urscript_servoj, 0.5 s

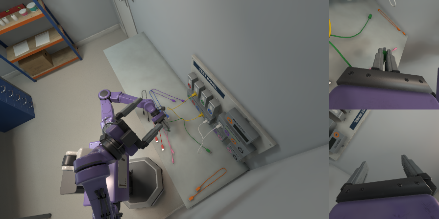R joints 157 1 104 32 89 82 -148, 406 62 785, 71 69 -16, -43 60 68, 94. L joints 98 109 77 134 120 45 -43, 421 258 125, 48 -75 -46, -65 -66 39, 12. Torso joints 690. Base. Camera 484 -160 1235, -5 46 -89, 99 -11 -12
servoj([2.7426, 0.0163, 1.8198, 0.5501, 1.5605, 1.4274, -2.5795]) # right
rq_move(0) # right
servoj([1.7035, 1.8961, 1.3361, 2.3321, 2.1011, 0.7881, -0.7455]) # left
rq_move(223) # left
set_torso([0.690])
set_base([0.000, 0.000, 0.0000])

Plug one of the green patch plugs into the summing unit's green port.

servoj([2.7430, 0.0145, 1.8191, 0.5471, 1.5602, 1.4282, -2.5805]) # right
servoj([1.7245, 2.2439, 1.3966, 2.3002, 2.2087, 0.8146, -0.3763]) # left
rq_move(255) # left
set_base([0.000, 0.000, -0.0001])
